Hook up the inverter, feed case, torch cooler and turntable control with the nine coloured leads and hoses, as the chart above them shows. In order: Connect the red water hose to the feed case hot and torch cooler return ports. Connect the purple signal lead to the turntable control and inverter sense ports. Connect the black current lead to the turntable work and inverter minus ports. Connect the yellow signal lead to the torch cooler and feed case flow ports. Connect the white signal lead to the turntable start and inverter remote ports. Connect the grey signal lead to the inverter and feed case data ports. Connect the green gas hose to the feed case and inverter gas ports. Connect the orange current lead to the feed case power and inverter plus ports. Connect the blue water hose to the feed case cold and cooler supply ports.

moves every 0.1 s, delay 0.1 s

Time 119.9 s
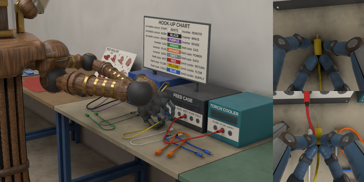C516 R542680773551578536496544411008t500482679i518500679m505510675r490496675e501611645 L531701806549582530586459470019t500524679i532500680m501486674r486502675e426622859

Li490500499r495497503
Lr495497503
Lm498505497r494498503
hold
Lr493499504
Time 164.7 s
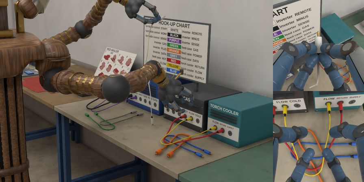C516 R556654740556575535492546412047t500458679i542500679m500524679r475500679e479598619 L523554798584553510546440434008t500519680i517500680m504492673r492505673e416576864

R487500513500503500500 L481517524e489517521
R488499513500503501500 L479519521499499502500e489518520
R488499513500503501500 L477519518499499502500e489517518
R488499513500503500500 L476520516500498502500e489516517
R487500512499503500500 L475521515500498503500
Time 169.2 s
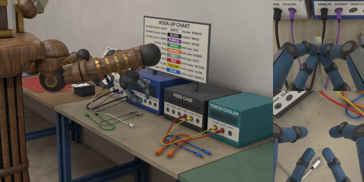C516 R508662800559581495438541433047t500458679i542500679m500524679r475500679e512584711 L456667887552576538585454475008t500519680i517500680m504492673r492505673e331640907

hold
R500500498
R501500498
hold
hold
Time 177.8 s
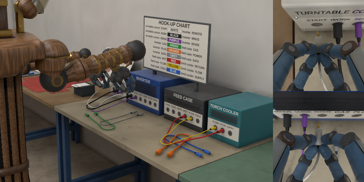C516 R490677876542585531494536407009t500481678i520501680m504509673r489496673e497592760 L446683938544585531590462476008t500519680i517500680m504492673r492505673e314643904

R509524502 L502510502
R504512500 L501505500
R501504498
R500500498501500500500
hold
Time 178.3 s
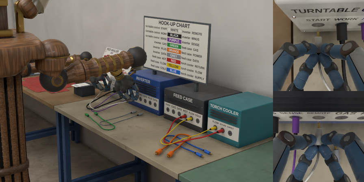C516 R494686877542585531494537407009t500481678i520501680m504509673r489496673e498596761 L447687940544585530590462476008t500519680i517500680m504492673r492505673e315645904

hold
hold
L501498498
L502498497
hold
hold
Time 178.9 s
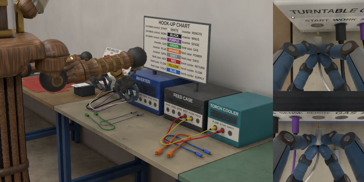C516 R494686877542585531494537407009t500481678i520501680m504509673r489496673e498596761 L448687939544585531590462476008t500519680i517500680m504492673r492505673e315644904

hold
R501502500 L502499503500500501500
R503505501 L505500507
R505505502 L505500506
R506503503 L504499502
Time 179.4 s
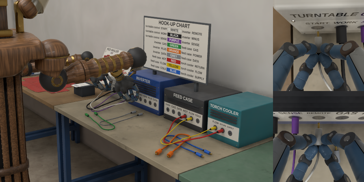C516 R495688878542585531494537407009t500481678i520501680m504509673r489496673e498598761 L449687941543585530590463477008t500519680i517500680m504492673r492505673e317644905

R504500502 L502498500
R502499501 L502498500
R502498501 L502497501499500501500
R503498501 L503496501498501502500
R503497501498499503500
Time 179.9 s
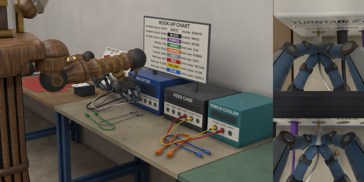C516 R497688880542585531494537407008t500481678i520500679m504509673r489497673e497598762 L450687942542586529590464477008t500519679i517500680m503491673r492505673e320642905

R503495500496499505500t500498501i501499499m495491494r508505495 L501498500500500501500
R503495500497499504500t500496502m496489493r510504494
Rt500495503i502499499m496488492r511504494
R501499499r511504493
Rt500501500
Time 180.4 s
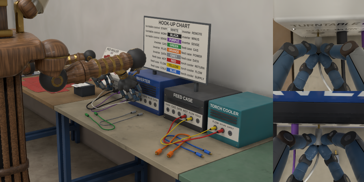C516 R497687880537588528493533406011t500478680i520500678m504509673r489496673e497598762 L451687942541587528591465477008t500519679i517499680m503491673r492505673e320641906

R502499500i499500500r511504493
R504498501 L503498502
R507497503 L505497504
R509496504 L508496505
R511495506 L510495507i501501499
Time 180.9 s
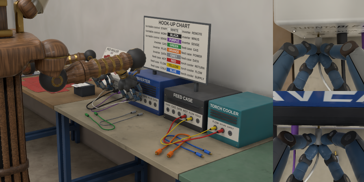C516 R498686881537589528493533406010t500480680i520500678m503509673r490496673e497599763 L452686943541587528591465477009t500518679i516499679m502490673r491504674e322640906

R514495508t500501499i500500501 L512495509t500499500
R516495508 L513495510m499513492r515499490
R513497506 Li501500501m499513492r516500491
R510498504502501498500 L506498505502499498500
R506500502505501494500 L502500503504499495500r519502489
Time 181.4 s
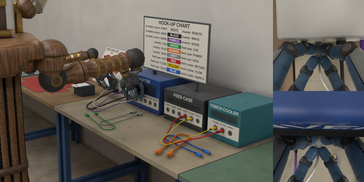C516 R501685883536589528493532406015t500481679i519500679m497515676r485501676e496599764 L454684945540588527591466477013t500517679i518500679m497485676r484499677e326639907

R502502499508500490500i502499500 L499502501506500492500
R500502497509500488500 L497503498507500490500
R498502496509500488500 L496503497508500490500
R497502495509500489500 L495503496508500490500
R496502495508500490500 L494503495507500490500
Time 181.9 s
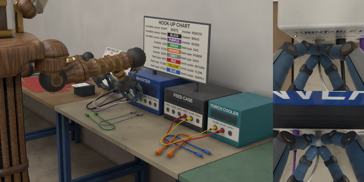C516 R499686881550578538499544410011t500481679i521499679m501511674r488498674e498597761 L453686944551579535586457473009t500517679i517500679m501489674r488503675e315648903

R497501496 L496501496505500493500
Ri499501500
R500498498501500499500m495489492r510506493
hold
hold
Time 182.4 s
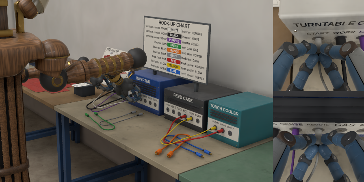C516 R499687881555572542502549413009t500481679i520500679m503509673r490495673e498598761 L452686943557572539582452470008t500518680i518500679m504491673r491505674e311653900

Lt500510499i507500501m500493501r493500501
hold
Lt500510498i507500500m500493500
Lt500513499i507500500m500493500r493499500
Lt500515501i507500500m498491502r492497501
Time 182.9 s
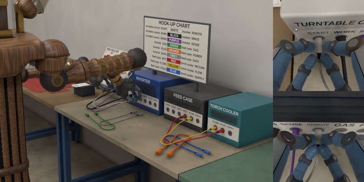C516 R499686881555572542502549413009t500481679i520500679m503509673r490495673e498598761 L452686943557572540582451471024t500528678i524500680m504485673r485505675e310653900

Lt500512501i507500499m498490504r490497503
Li507500499m497493505r493497504
Li507500499m498497503r496498503
Li508500500m499500502r499498502
Li509500500
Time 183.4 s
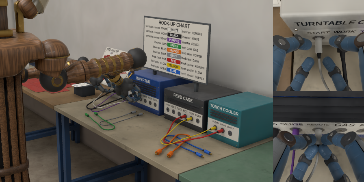C516 R499687881555572542502549413009t500481679i520500679m504509673r490495673e498598761 L452686943557572540582451471048t500542679i534500679m500475678r475501678e310653900

hold
hold
Rt500489499i507500500m500507501r493500501
hold
Rt500489499i507500500m500507501r493500501
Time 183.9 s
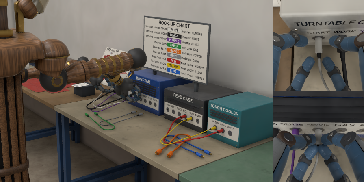C516 R499686881555572542502549413015t500476678i522500679m503510672r489495673e498598761 L452686943557572540582451471047t500542679i542500679m500475679r475500679e310653900

Rt500485501i507500500m500507500r493501500
Ri507500499m498511503r490503502
Ri507500499m497510505r491503504
Ri509500500m497507505r495503504
Ri511500501r499502503
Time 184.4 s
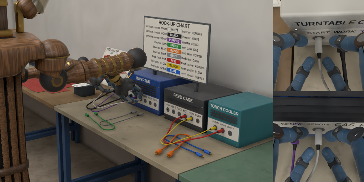C516 R498686881555572542503549413046t500458679i532500678m501524677r476498676e498598761 L452686943557572540582451471047t500542679i542500679m500475679r475500679e310653900

Rr500502502
hold
hold
R499493498 L499491496500499500500
R498487497500501500500 L499483491499499499500
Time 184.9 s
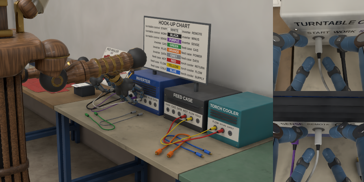C516 R498686881555572542502549413048t500458679i542500679m500526678r475500679e498597761 L452686943557572540582451471047t500542679i542500679m500475679r475500679e310652900

R497482495 L500476482499499500500
R496480492499500501500 L503475473499499501500
R496476487499499501500 L508476462499498502500
R497473482499498501500 L512480453499497503500
R498476474498498502500 L514484449498497503500
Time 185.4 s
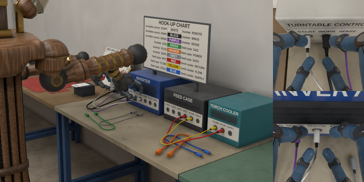C516 R496676877554573542502549413048t500458679i542500679m500525678r475500679e500589756 L454674929555574540584452474047t500542679i542500679m500475679r475500679e316647903

R499481467498497503500 L515487448498497503500
R500488463497497504500 L515491447498497503500
R501496460496496504500e511488468 L516493446498497503500
R501503461496496504500e511491467 L516494447498497503500
R502508461497496504500 L517495447498497503500
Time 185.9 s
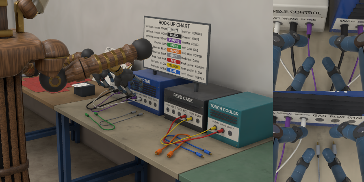C516 R496669858548578542506544411048t500458679i542500679m500525678r475500679e506581738 L461669901549578540587455481047t500542679i542500679m500475679r475500679e335644906

R502516465497497504500 L517497447498497503500
R502522471497498503500 L517498448498497503500e549488498
R501525481498498502500 L515499453498497503500e546479498
R500523490499499501500 L512499460498498502500e538475498
R499514495 L507499476e523483498
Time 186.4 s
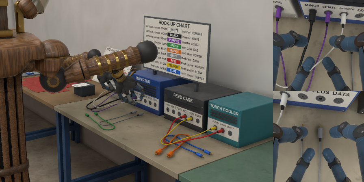C516 R497680844541581541508541409048t500458679i542500679m500525678r475500679e510586728 L470668875543581540590459488047t500542679i542500679m500475679r475500679e359635905

L501499491499500501500
R499499500
R499499500 L499499500
hold
hold
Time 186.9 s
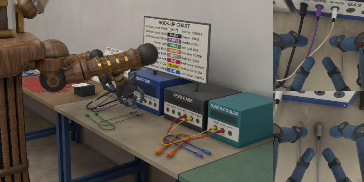C516 R496682843541582540508541409048t500458679i542500679m500525678r475500679e510587728 L471668871542582539591459488047t500542679i542500679m500475679r475500679e361633905

R506508505
R512517511500501500500
R515524513500502501500
R513527511500502500500
R508525506
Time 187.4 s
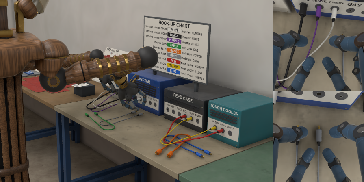C516 R502691848541582539506540409048t500458679i542500679m500525678r475500679e510595732 L471669871542582539591459488047t500542679i542500679m500475679r475500679e361633905

R502522501
R499518498e500511504
R499514498e500508503
R500508499500500500500m499501502e500509503
R501506499m495503503r494504504e500507502
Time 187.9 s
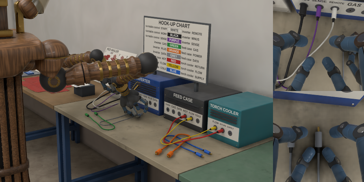C516 R503700849542582539506540409044t500458679i542500679m503522676r479497677e510599734 L470668871542582539591459488047t500542679i542500679m500475679r475500679e361633905

Rm492504503r491507505
Rm488507504r489510505
Rt500512500i493500501m491493499r507507499
Rt500511502m494487493r513505493
R501506499t500512501i493500501m496487492r513504494
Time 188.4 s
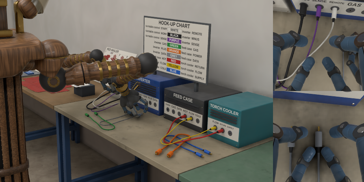C516 R503700849542582539505540409034t500463679i540500679m499517676r482499677e510600734 L470668871542582539591459488047t500542679i542500679m500475679r475500679e361634905

Rt500512499i493500501m497494496r505504497
Ri493500501m495498499r502505500
Ri492500500m495497499r502505500
Ri490500498m495496497
Ri492500498m496495497r503504499
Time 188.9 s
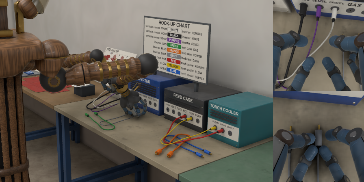C516 R503701849542582539506540409016t500478679i529500681m501513674r487498674e511600734 L471668871542582539591459488047t500542679i542500679m500475679r475500679e361633905

Rm496494497
hold
hold
Rt500505500i494500500m498487492r514503491
hold
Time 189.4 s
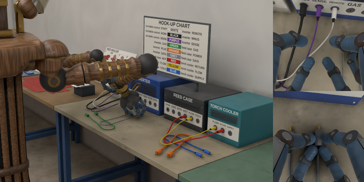C516 R503701849542582539506540409014t500479679i522500679m502512674r487497674e511600734 L471668871542582539591459488047t500542679i542500679m500475679r475500679e361633905

Rm497487492r513504492
Rm494491494r510506494
Rt500503500i495499499r510505494
Rt500504499i494499498
hold
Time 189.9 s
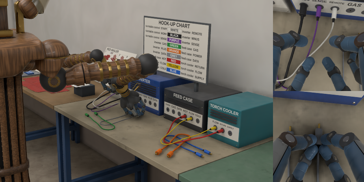C516 R503701849542582539506540409009t500482680i518500680m504510673r490495673e511600734 L471668871542582539591459488047t500542679i542500679m500475679r475500679e361633905

hold
Rt500501498i498500498r511505493
Rt500502497i497499497r512504493
Rr512504492
Rt500504497i496499497
R499498499t500505498i494499497 L500499498
R499491498t500506498i493499497r511505493 L504501494
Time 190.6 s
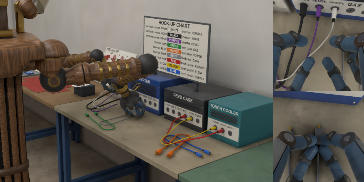C516 R503701849542582539505540409008t500482678i518500679m504510672r490495673e511600734 L471668871542582539591459488047t500542679i542500679m500475679r475500679e361633905

R500482496 L509504488
R501473491 L515506482e521496495
R503467484501500499500 L519509478e526484495
R508465473502500498500 L523513473e532488491
R514468464503500497500 L525518471
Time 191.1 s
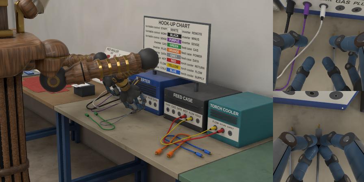C516 R504687842543581540506542409008t500483679i518500679m504510672r490495673e511590725 L479673861541582539591460489047t500542679i542500679m500475679r475500679e373629901

R516477462503500497500 L521523475
R515485466502500498500 L514524483
R508493480501500499500 L506515492500501499500
R502497494
R499499500
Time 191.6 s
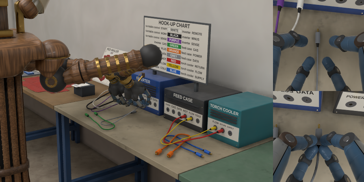C516 R511680829546578543508545411008t500483679i518500679m504510672r490495673e513585709 L486683853542582539591459488047t500542679i542500679m500475679r475500679e381634897

L499499500
L501500500
L506507506
L511515512
L514522516500501500500
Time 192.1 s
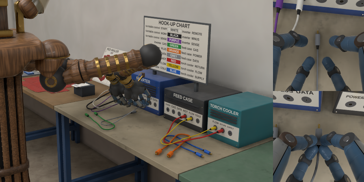C516 R511680829546578543508545411008t500483679i518500679m504510672r490495673e513584709 L489686856542582539591459488047t500542679i542500679m500475679r475500679e381635897

L514526515
L508526509
L501523502
L499518500
L499514499
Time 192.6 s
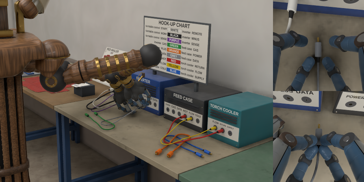C516 R511680829546578543508544411008t500483679i518500679m504510672r490495673e513584709 L493699861542582539591460487047t500542679i542500679m501476678r476500678e380641895

L499508499m499499501
Lm496495502r494497503
Lm492491504r490494505
L500504501m488488505r487492505
Lt500488500i493500501m491507499r507494499
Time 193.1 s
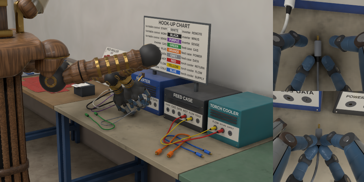C516 R510680829546578543508545411008t500483679i518500679m504510672r490495673e513584709 L493700860543582539590459487045t500542679i542500679m502478677r479502677e380641895

Lt500490503m494513494r513496494
Lt500489502i493500501m495513493
Lt500488499i493500501m497504497r505497497
Li493500501m495501500r502495499
Li492500500m495502499r503496499
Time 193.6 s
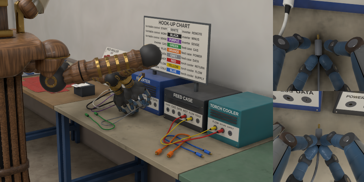C516 R511680829546578543508544411008t500483679i518500679m504510672r490495673e513584709 L493701860542582539590459487019t500524679i533500681m501486674r486501674e380642895

Li490500498m495503498
Lm496504498r505496498
hold
Lm496505498r504497498
hold
hold
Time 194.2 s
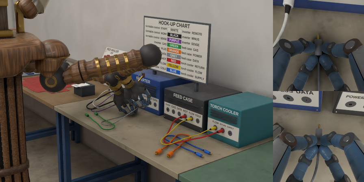C516 R511680829546578543508544411008t500483679i518500679m504510672r490495673e513584709 L493701860543582539590459487016t500522679i523500679m501486674r486502675e380642895

Lt500495500i494500500m499513492r514498492
Lm498514491
Lm498513492r513497492
Lm494509494r508495495
Lt500497500i496500499
Lt500496499i494499498
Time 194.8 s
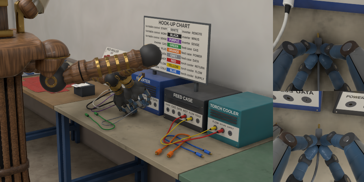C516 R511680829546578543508544411008t500483679i518500679m504510672r490495673e513584709 L493701861542582539590459487009t500518679i519500680m504490673r490504673e380642895

hold
hold
hold
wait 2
L498500500
hold
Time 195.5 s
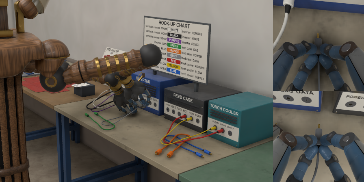C516 R511680829546578543508544411008t500483679i518500679m504510672r490495673e513584709 L493701861543582539590459487009t500517680i518499680m504489673r489504673e380642895

Lt500500499i499501499
Li499501498
Lt500500498i498502497
L499498500t500499498i497501497
R500495498501501499500e499497502 L499492499t500498498i496501497
